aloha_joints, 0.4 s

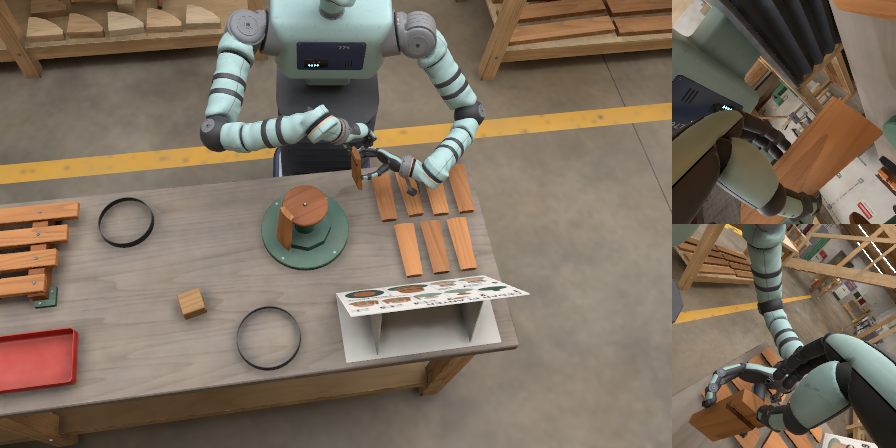R joints 82 32 -44 103 129 -91 3, 382 65 1066, -4 12 -99, -33 94 12, 29, tips 13 18 104, 18 60 105, 3 60 105. L joints 24 42 -20 110 154 -87 -137, 378 80 954, 33 -94 -5, 94 33 0, 51, tips 12 -5 105, 18 -69 105, 3 -69 106. Torso joints 226. Base. Camera 1271 -78 2381, -45 5 -89, 3 100 4
[0.419, 0.737, -0.350, 1.921, 2.694, -1.516, -2.387, 0.63, 0.012, -0.005, 0.105, 0.018, -0.069, 0.105, 0.003, -0.069, 0.106, 1.430, 0.551, -0.768, 1.803, 2.255, -1.590, 0.051, 0.36, 0.013, 0.018, 0.104, 0.018, 0.060, 0.105, 0.003, 0.060, 0.105, 0.226, 0.000, 0.000, 0.000]

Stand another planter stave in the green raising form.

[0.419, 0.737, -0.350, 1.921, 2.693, -1.515, -2.386, 0.58, 0.013, -0.007, 0.105, 0.017, -0.067, 0.106, 0.004, -0.068, 0.105, 1.403, 0.551, -0.760, 1.810, 2.244, -1.582, 0.029, 0.36, 0.013, 0.018, 0.104, 0.018, 0.060, 0.105, 0.003, 0.060, 0.105, 0.226, 0.000, 0.000, 0.000]
